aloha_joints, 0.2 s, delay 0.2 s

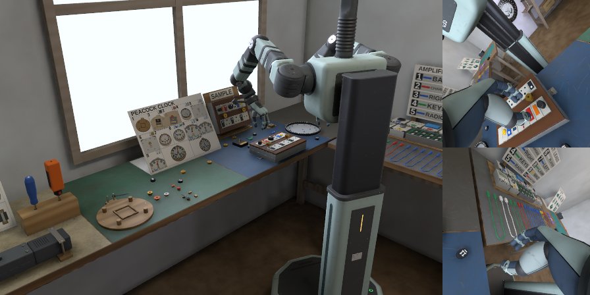R joints 108 -4 35 92 69 -35 111, 410 -176 113, 0 1 -100, -53 -85 -1, 32, tips 13 17 105, 20 62 105, 6 61 105, -8 34 55. L joints 113 -2 -14 82 -55 -54 -114, 432 167 139, 0 1 -100, 84 55 0, 30, tips 13 -19 105, 20 -61 106, 5 -63 106, -8 -34 52. Torso joints 815. Base. Camera -1185 896 800, 87 -29 -40, -32 -95 -2
[1.965, -0.043, -0.245, 1.427, -0.965, -0.947, -1.992, 0.37, 0.013, -0.019, 0.105, 0.020, -0.061, 0.106, 0.005, -0.063, 0.106, -0.008, -0.034, 0.052, 1.889, -0.064, 0.616, 1.603, 1.208, -0.608, 1.938, 0.40, 0.013, 0.017, 0.105, 0.020, 0.062, 0.105, 0.006, 0.061, 0.105, -0.008, 0.034, 0.055, 0.815, 0.000, 0.000, 0.000]

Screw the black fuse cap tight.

[2.039, 0.166, -0.082, 1.424, -0.816, -0.760, -1.532, 0.75, 0.013, -0.003, 0.105, 0.020, -0.076, 0.105, 0.005, -0.076, 0.105, -0.009, -0.033, 0.055, 1.887, -0.064, 0.614, 1.600, 1.207, -0.609, 1.936, 0.40, 0.013, 0.017, 0.105, 0.019, 0.062, 0.106, 0.006, 0.061, 0.106, -0.008, 0.034, 0.056, 0.815, 0.000, 0.000, 0.000]
